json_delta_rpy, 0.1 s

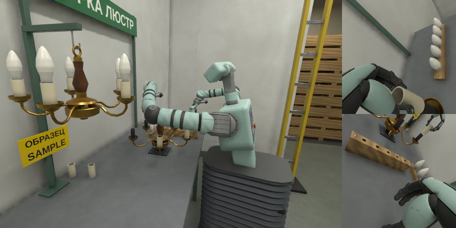R 462 -440 121, 0 0 -100, 50 87 0, 46, tips 13 10 105, 20 68 105, 5 68 106. L 638 33 225, 0 0 -100, -86 50 0, 24, tips 13 -20 104, 20 -56 106, 5 -57 105. Base. Camera -30 991 498, 43 -87 -24, -89 -45 2

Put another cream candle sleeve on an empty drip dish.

{"right": {"position": {"x": 0.1, "y": 0.3, "z": 0.1}}, "left": {"position": {"x": 0.2, "y": -0.2, "z": -4.4}, "grip": 0.11}}
